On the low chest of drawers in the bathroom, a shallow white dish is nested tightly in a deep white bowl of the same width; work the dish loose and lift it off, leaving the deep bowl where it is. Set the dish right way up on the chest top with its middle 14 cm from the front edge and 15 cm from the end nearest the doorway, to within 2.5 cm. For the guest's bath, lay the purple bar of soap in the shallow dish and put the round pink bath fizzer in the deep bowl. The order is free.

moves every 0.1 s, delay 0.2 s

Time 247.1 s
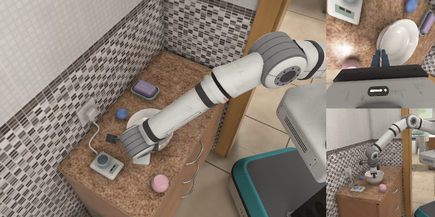C553 R485705366504590542509457590005e560603362

R500501501500500500495
hold
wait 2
R500499500
R500495500
R500490500
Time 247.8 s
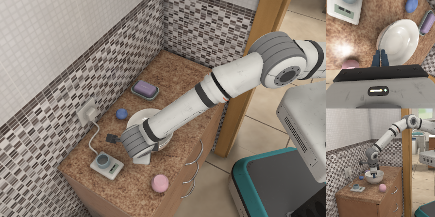C553 R485705366504591542509458590004e560603363

R501487500
R501490500
R500494500
hold
hold
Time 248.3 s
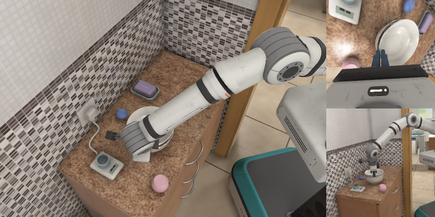C553 R486701366504591542509458590004e560600363

hold
R500492500
R501484501
R504474506
R509471514
R517480527
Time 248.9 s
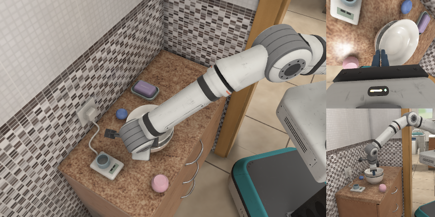C553 R486698366504591542509458590004e561598363

R524493539
R528500546
R529501546
R528501545
R528501544
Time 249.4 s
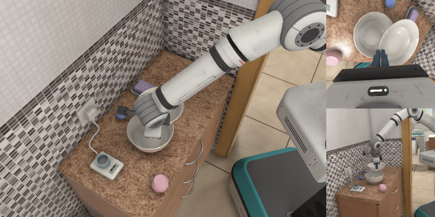C553 R495691382504591542509458590004e567582372

R528501545
R528501545
R528501545
R528502544
R527504543
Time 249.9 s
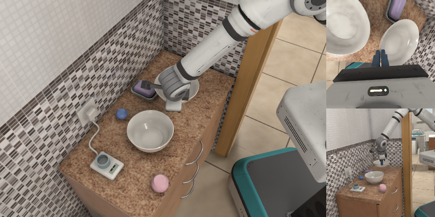C553 R510692406504591542509458590004e573571385

R525509540
R519518531
R513525520
R506531509
R502532503
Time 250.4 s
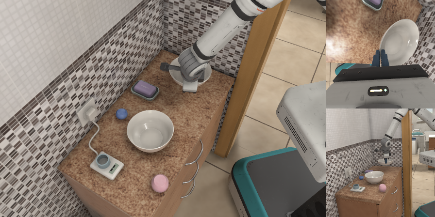C553 R524697428504591542509458590004e576568397

R500526500
R499518499
R500511499
R500508500500500500516
R500504500
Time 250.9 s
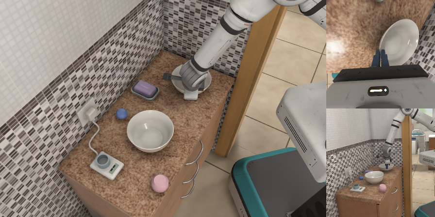C553 R525712430504591542509458590004e569578399

hold
R500501500
hold
hold
hold
